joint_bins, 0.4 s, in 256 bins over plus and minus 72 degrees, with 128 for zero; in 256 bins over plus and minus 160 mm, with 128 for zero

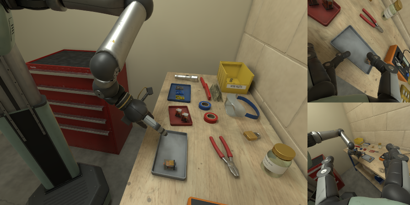R joints 62 37 -37 83 -69 45 147, 576 -50 455, -14 99 -7, 97 13 -19, 126, tips 0 -75 145, 23 74 147, 0 74 147, -23 74 147. L joints 78 63 -112 115 -77 -63 -31, 482 467 90, 46 55 -69, 88 -16 45, 41, tips 0 30 145, 23 -102 129, 0 -29 146, -23 -103 129. Torso joints 893. Camera 800 240 463, -70 45 -55, 54 84 -1

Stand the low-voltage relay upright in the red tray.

128 128 128 128 128 128 129 255 128 128 128 128 128 128 128 128 128 128 128 128 152 89 88 115 123 154 117 83 128 128 128 128 128 128 128 128 128 128 128 128 126
